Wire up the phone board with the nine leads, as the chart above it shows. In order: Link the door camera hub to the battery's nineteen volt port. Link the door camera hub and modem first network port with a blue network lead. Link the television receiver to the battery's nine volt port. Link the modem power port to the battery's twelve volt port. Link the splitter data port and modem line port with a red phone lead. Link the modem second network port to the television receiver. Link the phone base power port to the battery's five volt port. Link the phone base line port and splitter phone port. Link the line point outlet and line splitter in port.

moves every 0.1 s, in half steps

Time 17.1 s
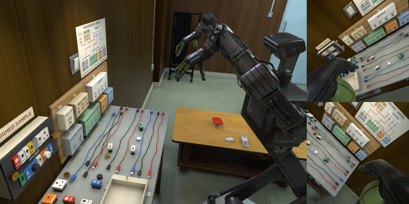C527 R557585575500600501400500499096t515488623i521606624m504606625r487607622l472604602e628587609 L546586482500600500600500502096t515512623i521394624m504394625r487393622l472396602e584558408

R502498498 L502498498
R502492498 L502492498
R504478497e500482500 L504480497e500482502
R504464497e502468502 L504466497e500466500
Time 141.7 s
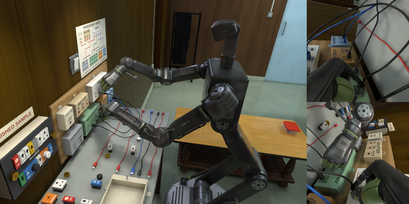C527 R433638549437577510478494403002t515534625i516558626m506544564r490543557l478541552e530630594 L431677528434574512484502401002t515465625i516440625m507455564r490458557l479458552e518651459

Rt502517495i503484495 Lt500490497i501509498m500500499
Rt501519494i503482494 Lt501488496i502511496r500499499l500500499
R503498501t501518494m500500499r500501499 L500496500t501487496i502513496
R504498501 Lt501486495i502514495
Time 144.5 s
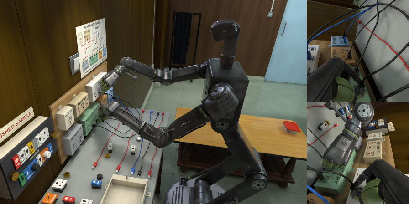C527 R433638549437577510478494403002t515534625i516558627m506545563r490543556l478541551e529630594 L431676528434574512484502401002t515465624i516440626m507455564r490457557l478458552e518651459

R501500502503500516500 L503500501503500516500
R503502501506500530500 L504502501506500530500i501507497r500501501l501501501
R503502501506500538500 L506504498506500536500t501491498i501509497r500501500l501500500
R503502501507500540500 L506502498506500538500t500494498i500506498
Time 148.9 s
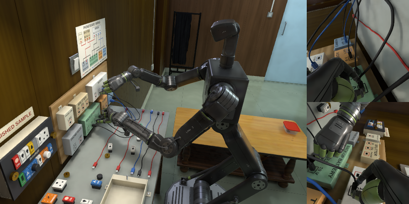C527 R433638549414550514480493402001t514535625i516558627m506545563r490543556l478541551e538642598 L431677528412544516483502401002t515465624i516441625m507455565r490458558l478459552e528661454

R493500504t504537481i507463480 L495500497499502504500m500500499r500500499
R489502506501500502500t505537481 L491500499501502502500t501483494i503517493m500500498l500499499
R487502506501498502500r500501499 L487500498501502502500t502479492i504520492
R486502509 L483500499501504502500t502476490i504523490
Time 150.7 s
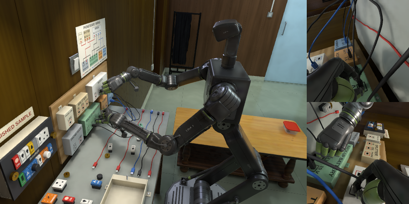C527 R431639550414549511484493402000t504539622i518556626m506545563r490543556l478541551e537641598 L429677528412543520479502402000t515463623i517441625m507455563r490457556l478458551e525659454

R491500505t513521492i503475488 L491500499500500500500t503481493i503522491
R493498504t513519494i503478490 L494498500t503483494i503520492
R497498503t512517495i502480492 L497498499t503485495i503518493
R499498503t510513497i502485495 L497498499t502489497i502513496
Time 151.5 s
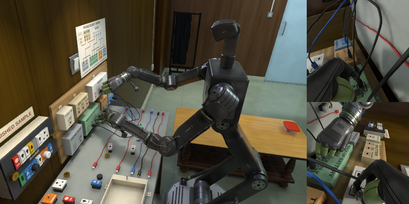C527 R432639550414549511483493402000t503536623i517558626m506545563r490543556l478541551e538642599 L429677528412543520479502402004t515465624i516438626m507455563r490457556l478458550e526659453

Rt506484500i499515498m500499505r500498503l500500503 Lt500512500i500490500m500499503r500502503l500502504
Rt510482501i498516498m500500506r500499503l500499503 Lt500510500i499491500m500500506r500501503l500501503
Rt512482502i498511500m500500506r500498506l501498506 Li499495500r500502506l501502506
Rt510489501i498502501m500500506r500499503l500499504 Li499500500m499500506r500501503l501501503
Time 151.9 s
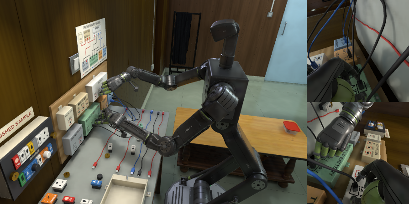C527 R431639550414549512483493402024t513520623i516573624m506545569r490542559l478540554e537642599 L428677528412543520479502402019t515476624i515429626m507456568r490458560l478460554e526659453

Rt503501501i499497501m500499505l500500503 Lm499501505l500500502
Rt500504501r500500502l500500502 Lm500500502r500500502l500500502
Rt498506501 Lt500501501m500500502
Rt498504500m500500501r500500502 Lm500500502
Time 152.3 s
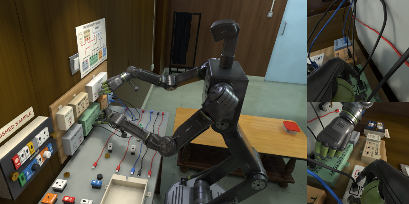C527 R431639550414549512483493402022t517521624i515571626m506544573r490541562l478540558e538642599 L428677528412543520479502402018t515476624i515429626m506456572r490459562l478460557e526659453

Rr500500502l501500501 Lr500500502l500500502
Rr500500502
Rr500500502 Lr500500502l501500501
Rl500499501 Lr500501501
Rr500499501 Lr500501501
hold
R504496499502500499500i500498500
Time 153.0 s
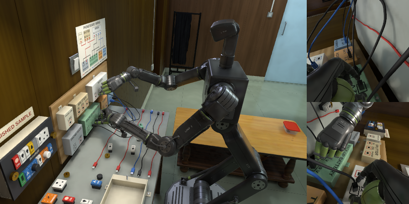C527 R431639550414549512483493402019t515524624i515571626m507544574r490540566l478539560e538642599 L428677528412543520479502402019t515477625i515430626m506456574r490460566l479461559e526659453

R512498498513500502500t501505499i501494499m500500499r500500499l501500499
R520498497523500505500t500503500i500497500m500500501r500501500l501500500
R522500497528500508500t500504499i500496499m499500500l500500499
R522500497530500507500t500498500i500501500m500500501r500500501l500501500
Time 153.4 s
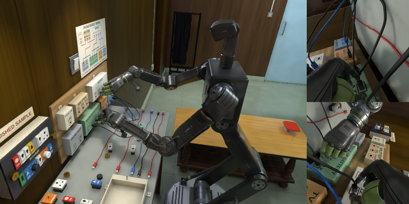C527 R434639550412544518483507402013t515527624i515567625m506543574r490541566l479539559e538641600 L428677528412543520479502402019t515477625i515430626m506456574r490460566l479461559e526659453

R522500497532500506500t500499500
R520498497529500505500t500499501
R515500499518500503500
R506498500
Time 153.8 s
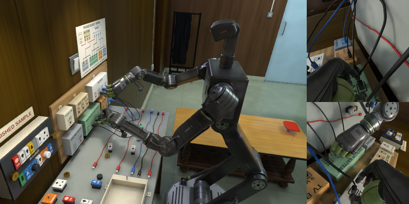C527 R438639549411537526482525405015t515526624i516568625m507544574r490540566l479540559e538641601 L428677528412543520479502402019t515477625i515430626m506456574r490460566l479461559e526659453

Ri499500500
Rt500506500i500497500l500499500 Lt500500499
Ri500497500
Ri500496500
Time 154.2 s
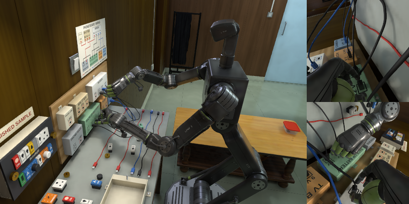C527 R438640550411537526482525405008t515531625i516565625m507544574r490540566l479539559e538641601 L428677528412543520479502402018t515476624i515430626m506456574r490460566l479461559e526659453

Rt500505500i500496500 Lt500501500
Rt500504500
Rt500505500i500496500
Rt499505500i500496500
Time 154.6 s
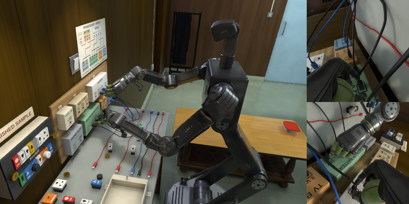C527 R438640549411537526482525405002t515536625i515562625m507544574r490540566l478539559e538641601 L428677528412543520479502402018t515476624i515430626m506456574r490460566l479461559e526659453

Rt500505500i500501500 Lt500501501
Rt500503500
Rt501504498i501495498m500500499r500500499
Rt500505498i501490498m500500497r500500497l501501498
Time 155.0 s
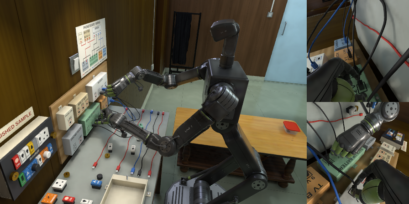C527 R438639550411537526482525405000t516539624i516561625m507544574r490540566l479539559e538641601 L428677528412543520479502402019t515477625i515430626m506456574r490460566l479461559e526659453

R500498500t500506497i501491498
Rm500500497r500500497l501500497
R498498501m500500497r500500497l500500498
R496496499m500500497r500500497l500500498
Rm500500497r500501498l500501498 Lt500500499
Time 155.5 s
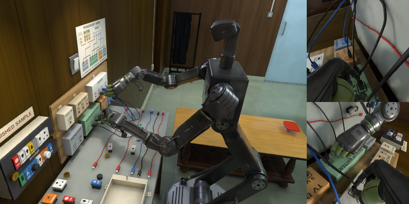C527 R437639549411537526483525405000t515539624i516559625m507544570r490540562l479539556e538640601 L429677528412543520479502402019t515477625i515430626m506456574r490460566l479461559e526659453

R496496499
hold
hold
R497498503
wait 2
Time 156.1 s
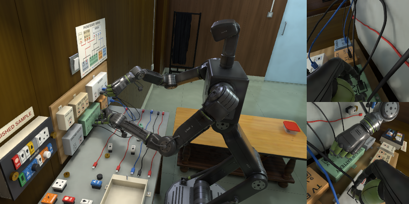C527 R437639549411537526483525405000t516539624i516559625m507544568r490541561l479540554e538640601 L429677528412543520479502402018t515476624i515430626m506456574r490460566l479461559e526659453

R495498504m500500501l500500501 Lt500500501
R494498506r499500501
R492498507501500502500m500500502
R488500508r500500501
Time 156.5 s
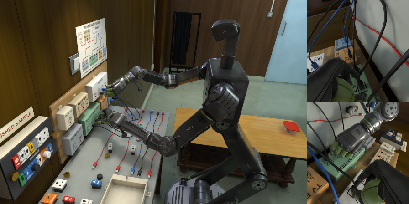C527 R437639549411537526483525405000t516538624i516559625m507544569r490541561l478540555e538640601 L429677528412543520479502402019t515477625i515430626m506456574r490460566l479461559e526659453

R485500511l500499501
R483500512
R481502513
R480502511
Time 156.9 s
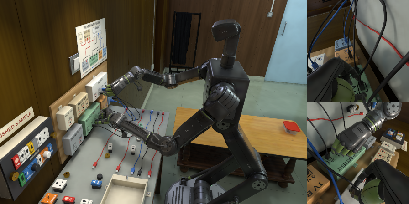C527 R436640551411537526483525405000t519537624i516559625m507544570r490541562l478539556e537640601 L429677528412543520479502402019t515477625i515430626m506456574r490460566l479461559e526659453

hold
hold
hold
R492498503
R500498500
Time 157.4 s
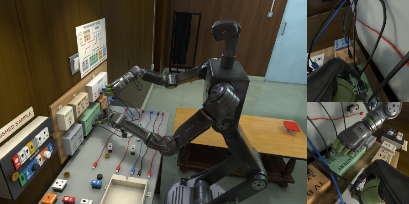C527 R436640551411537526483525405000t519537624i516559625m507544570r490541562l478539556e537640601 L429677528412543520479502402019t515477625i515430626m506456574r490460566l479461559e526659453

R500498500t496503499i500498499m499500501r500500501l501500501
Rt497493500i500506500m499500502r500500502l501500502
Rt496487500i499511500m500499504
Rt496486501i499511501r500500502l500500502
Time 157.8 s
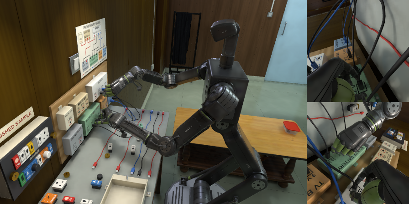C527 R435640551411537526483525405011t516529624i516567625m506543573r490541564l479539558e538640601 L428677528412543520479502402018t515476625i515430626m506456574r490460566l479461559e526659453

Ri499508500m500500502r500500502l500500502
Rt500497500i500502500 L504496499
Rr500499501
hold
hold
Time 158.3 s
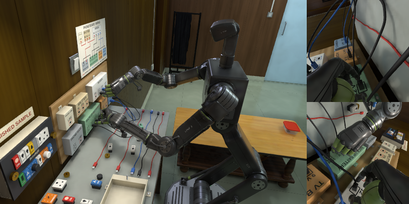C527 R436640551411536526483525405019t515524624i515571625m506543574r490540566l479539560e538640601 L429677528412543520479502402018t515476625i515430626m506456574r490460566l479461559e526659453

hold
R506498498496500501500t500502500i500499500
R509500497494500502500t500507499i500495499m500500498r500501498l500500498
R511500496492502503500t500501500i500501500m500500501r499500500l501500500
R511498494492502503500t500504499i500496499m500500499l500500499
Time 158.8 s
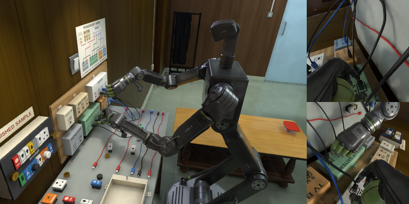C527 R437640550410537525482521404013t515528624i515568625m506543573r490540565l479539559e539642602 L429677528412543520479502402018t515476625i515430626m506456574r490460566l479461559e526659453

Rt500499501i500499501m500500501r500500501l500500501
R504500499t500502500i500499500
Rt500506499i500495499m500500498r500501498l500500499
Rt500504500i500496500m500500501r500500501l501500500
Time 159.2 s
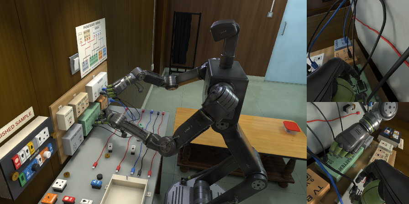C527 R438640550410537525481520404011t515529624i516567625m506543573r490540565l478539559e540643602 L429677528412543520479502402018t515476625i515430626m506456574r490460566l479461559e526659453

Ri499498501r500500501
Rt500501501i500499501l500500501
Rt500503500i500496500
Rt500504500i500495500
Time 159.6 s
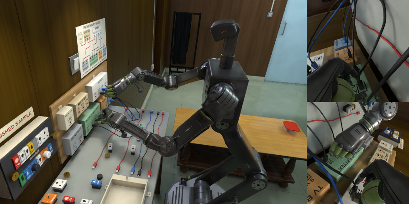C527 R438640550410537525481520404006t515532624i515564625m506543574r490540566l479539560e540643602 L429677528412543520479502402018t515476625i515430626m506456574r490460566l479461559e526659453

Rt500504500i500495500
Rt500504500i501495500
Rt500504500i500499500
Rt500504500i500501500
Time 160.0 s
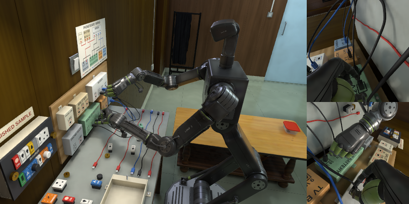C527 R438640550410537525481520404000t515536625i516560626m506543574r490540566l478539560e540643602 L429677528412543520479502402018t515476625i515430626m506456574r490460566l479461559e526659453

Rt500502499i500495499
Rt500506498i501490497m500500498r500500498l501500498
Rt500509496i502486495m500500497r500500497
Rt501510497i502489497m500500497l501500497
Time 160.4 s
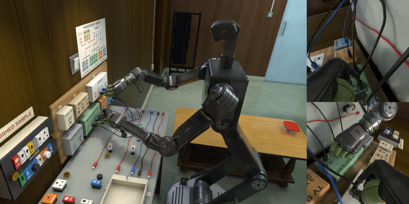C527 R438640550410537525482520404000t515538624i516557625m506543573r490540564l479539558e540643602 L429677528412543520479502402018t515476625i515430626m506456574r490460566l479461559e526659453

R500496500t500507498i501492498m500500497r500500497
R497494503t501507498m500500497r500500497l500500497
R494494502t501508497i501493497m500500497r500500497
R494494502t501510497i501491497m500500497r500500497l500500498
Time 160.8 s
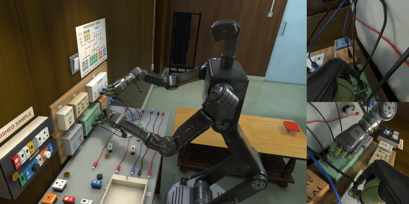C527 R438640549410537524482520404000t515539624i516555625m506543569r490540561l479539555e539642601 L429677528412543520479502402018t515476625i515430626m506456574r490460566l479461559e526659453

R492494503m500500497r500500497l501501498
R492494503
Rt501510497m500500497r500501498l500501498
Ri502490496m500500497
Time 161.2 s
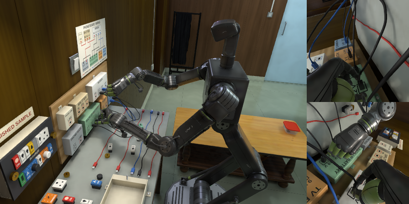C527 R438639548410537524482520404000t515539624i516555625m507544566r490540558l479540553e539642601 L429677528412543520479502402018t515476625i515430626m506456574r490460566l479461559e526659453

hold
Rt501510496m500501498r499501499l500501499
hold
Rt501512496i502489496l500501499
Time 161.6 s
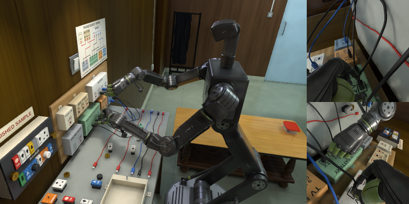C527 R437639548410537524482520404000t516539624i517554625m507545563r490542557l478541552e539642601 L429677528412543520479502402018t515476625i515430626m506456574r490460566l479461559e526659453

R494496506t501513495i502488495r500501499
R494496508
R492496509r500501499
R489498510i501487495
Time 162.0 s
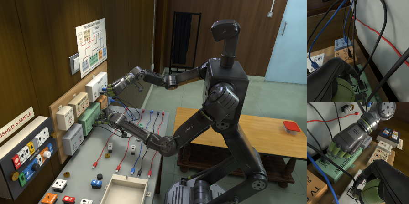C527 R437639548410537524482519403000t516540624i518555625m507545563r490542556l478542551e539642601 L429677528412543520479502402018t515476625i515430626m506456574r490460566l479461559e526659453

R485500513
R482500516
R480500517
R478500518
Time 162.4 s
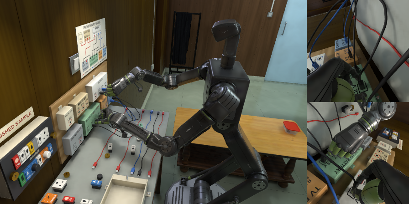C527 R437639549410537523483519403000t516540624i517555625m507545563r490543556l478542551e538641601 L429677528412543520479502402018t515476625i515430626m506456574r490460566l479461559e526659453

R477500518
hold
hold
R482498516
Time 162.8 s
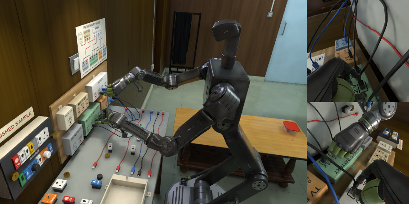C527 R437640549410537523483519403000t516540623i517555625m507545563r490543556l478542551e538641601 L429677528412543520479502402018t515476625i515430626m506456574r490460566l479461559e526659453

R484496516
R482496516
R481496519
R477498520
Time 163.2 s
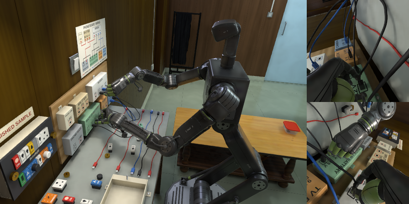C527 R437639549410538523483519403000t516540624i517555625m507545563r490543556l478542551e538641601 L429677528412543520479502402018t515476625i515430626m506456574r490460566l479461559e526659453

R473500521
R470500525
R470500525
hold
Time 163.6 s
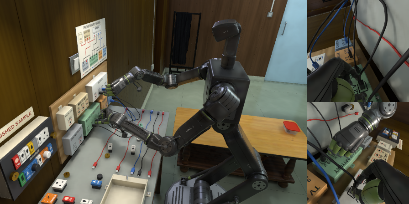C527 R436639549410537523484519403000t516540623i517555625m507545563r490543556l478542551e538641601 L429677527412543520479503402018t515476625i515430626m506456574r490460566l479461559e526659453

hold
hold
R487500513
R497498505i501487495
R499498503t500505498i500494497m500500502r500499502l500499501
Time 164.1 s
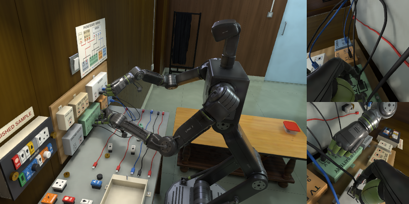C527 R436639549410537524483520404000t516540623i517555625m507545563r490543556l478542551e538641601 L429677528412543520479502402018t515476625i515430626m506456574r490460566l479461559e526659453

Rt500493501i499506500m500500504r500498506l501499503
Rt500485501i499514501m500498508l501497506
Rt500483501i499516501m500499509l501498507
Ri498517501r500500502
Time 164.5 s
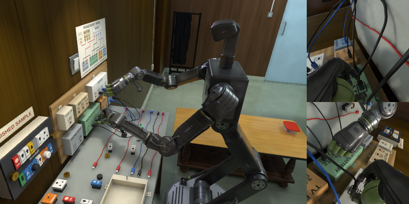C527 R436639549410537524482520404006t515531624i516560624m507543569r490540561l479539555e538641601 L428677528412543520479502402018t515476625i515430626m506456574r490460566l479461559e526659453

Rt500495500i499509500m500500502r500500502
Rt500499500i500501500m500500501r500500502
Ri500498500r500500502l500500501
Ri500497500r500500502
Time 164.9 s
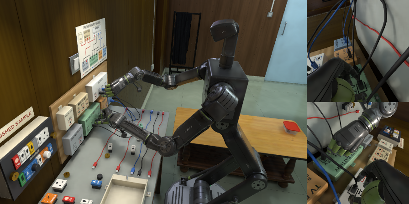C527 R435639549410537525481520404020t515523624i515572625m507543574r490540564l479539559e538641601 L428677528412543520479502402018t515476625i515430626m506456574r490460566l479461559e526659453

Rr500500502
hold
hold
R506496498 L504494501
R510492499 L510490499
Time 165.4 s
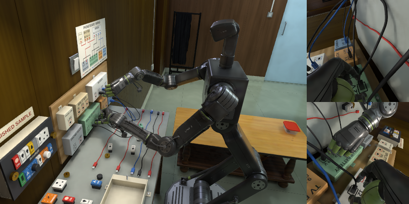C527 R436639549410537525481520404019t515523624i515570625m507543574r490540566l479539560e538641601 L429677528412543520479502402018t515476625i515430626m506456574r490460566l479461559e526659453

R520484497 L518486496
R529478499 L527480493
R539474510 L541472484500496500500
R545474527500502500500 L547468472499492498500
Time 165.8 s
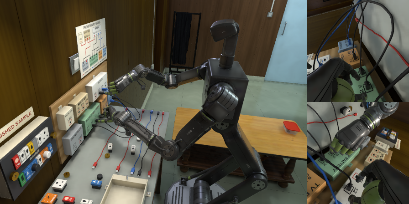C527 R442635551410536525481520404019t515523624i515570625m507543574r490540566l479539560e540641604 L435672525412543519481502402018t515476625i515430626m506456574r490460566l479461559e529662449

R548478549497506499500 L551468458501486497500e542530475
R549484566497510499500 L550472448503480497500
R550494574496514499500 L542480442503474495500
R548506575494518500500 L529484440503470495500i500501500
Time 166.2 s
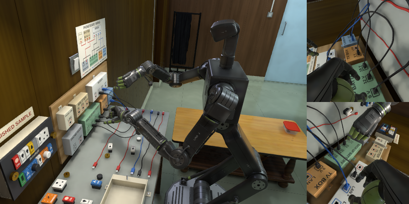C527 R452632562412537530475518405019t515523624i515570625m507543574r490540566l479539560e548643614 L444668515411545508494504400018t515476625i515430626m506456574r490460566l479461559e540668444

R547518566493524498500 L513494445503466495500
R550524555493528498500 L503500451503464495500t500499500
R551530546491532499500e547540503 L498502454504464494500
R552536542489536499500e547544495 L496504455504464494500i500501500e522514535
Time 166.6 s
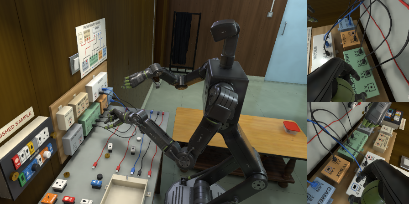C527 R463638576420540544457512411019t515523624i515570625m507543574r490540566l479539560e559649619 L445668503414549486520507402017t515476625i515430626m506456574r490460566l479461559e547673449

R550538536489538497500 L496506457503464495500e512508523
R547536535491538497500t500501500 L496504455503464495500i500502500e504504513
R539536529491536497500t500506499i500495499m500500499r500500499l500500499 L496504455504464492500e499502511
R527538525489536499500t499500500i500501500m500500501r500500501l501500500 L494504456504464494500t500499500e497500509
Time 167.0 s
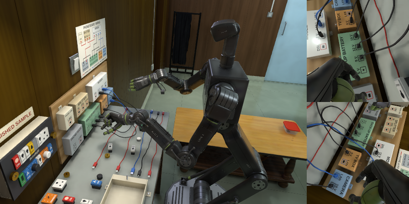C527 R474648585437547562432505427015t515526624i515568625m507543573r490540565l478539559e567657617 L444669491425554463548507413016t515475625i515432626m506456574r490460566l479461559e549674452

R514538516489536499500t500504499i500496499m499500500r500500499l500500499 L494504456503464495500e494498506
R505538509491536497500t500499500i500501500m499500501r500500501l501500500 L495504453503464495500i500501500e489496506
R497540505491536497500t500504500i500496500m500500499r500500499l500500499 L493504454504464494500e486494503
R492540503491536499500t500499501i500500501m500501500r500500501l500500501 L493504454504466494500t500499500e481490500
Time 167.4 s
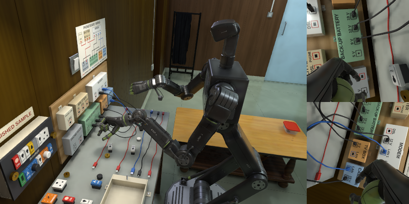C527 R475657588456553572415501447013t515527624i515567625m506543573r490540565l479539559e568663608 L443671481439558446570507429015t515475625i515432626m506456574r490460566l479461559e547674453

R492538503491536499500t500503500i500498500r500500499l500501500 L494504456502466493500e478488499
R492538503491536497500t500499500i500501500r500500501l500500501 L493504454502464493500t500498500i500501500e474486498
R493538504489536497500i499500500m500500501 L493506454503464495500e473486494
R491538505489536499500t500499500i500501500 L493508454504464494500e473484494
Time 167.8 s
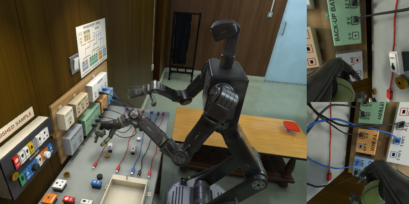C527 R473666589477560577404500472014t515527624i515568625m506544574r490540566l478539560e564667597 L442673470458562434586505450013t515473625i515433626m506456574r490460566l479461559e542671452

R488540508491536499500t500505499i500496499m500500499r500500499l500500499 L494516456504464494500e476486504
R484542509491534499500t500499500i500501500m500500501r500500499 L493522460503466495500e478488509
R475548515491530499500t500504499i500496499m500500499e470490480 L494534468503468495500e481490513
R466552518491528499500t501507498i501492498m500500497r500500498l501501498e460474501 L493542473503470495500e480488509
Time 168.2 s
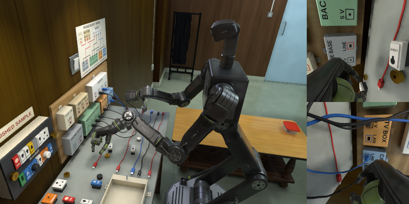C527 R469677592497565576400500496010t515529624i515566625m506544574r490540565l478539559e560667590 L441679462478565427596502473013t515473625i515433626m506456574r490460566l479461559e537668453

R463548521494522500500t501513497i502487497r500500497l501501497e460470505 L491542480503476495500e480486503
R466542518496516499500m500500497r500500497e469480496 L491536484501482497500e482488504
R478530509t499492502i498507502m500500502r500500502l500500502 L495524491502490499500
R489518504498502501500i498511503r500500502l500500502 L499516498502496499500
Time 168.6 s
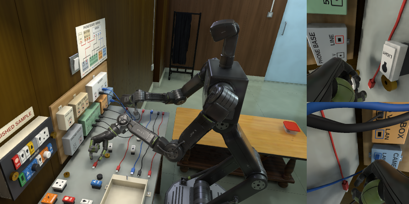C527 R463685595505567574400501506002t515534623i516560624m506543572r490540564l479540558e553663589 L439687459488566426599500484013t515473625i515433626m506456574r490460566l479461559e534666454

R496506501i498511503r500500502 L500506500
Ri499506501m500500502r500500501l500499501
hold
Rr500500501
R503500501
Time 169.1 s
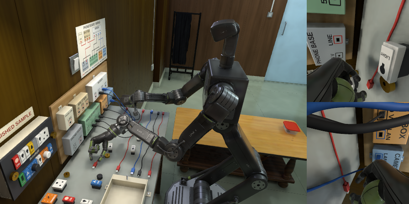C527 R462686595505567574400500506014t515527624i515568626m506544574r490540566l479539559e553663589 L439688459488566426599500485013t515473625i515433626m506456574r490460566l479461559e534666455

R501506504 L503506501
R502514506 L505514503500502500500
R502520506i499500500 L503522503
R501522504i500499500 L503522501
